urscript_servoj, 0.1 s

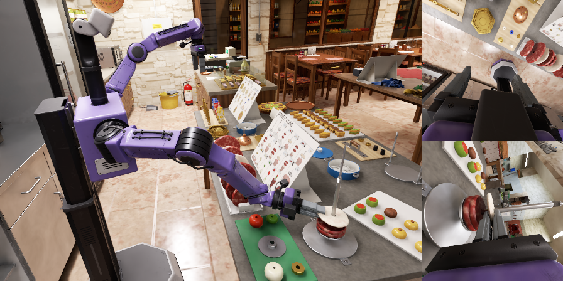R joints 106 48 22 81 -14 76 33, 643 -575 106, 71 -70 -12, 9 -8 99, 10. L joints 146 11 8 44 32 -127 43, 577 318 457, 0 0 -100, 0 -100 0, 94. Torso joints 696. Base. Camera 85 -1065 693, 33 85 -42, 92 -39 -6
servoj([1.8575, 0.8301, 0.3788, 1.4203, -0.2475, 1.3228, 0.5728]) # right
rq_move(229) # right
servoj([2.5401, 0.1872, 0.1311, 0.7720, 0.5549, -2.2188, 0.7435]) # left
rq_move(0) # left
set_torso([0.696])
set_base([0.000, 0.000, 0.0000])

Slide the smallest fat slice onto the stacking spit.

servoj([1.8227, 0.8175, 0.3838, 1.3992, -0.2523, 1.3263, 0.5933]) # right
rq_move(194) # right
servoj([2.5415, 0.1881, 0.1308, 0.7741, 0.5545, -2.2181, 0.7429]) # left
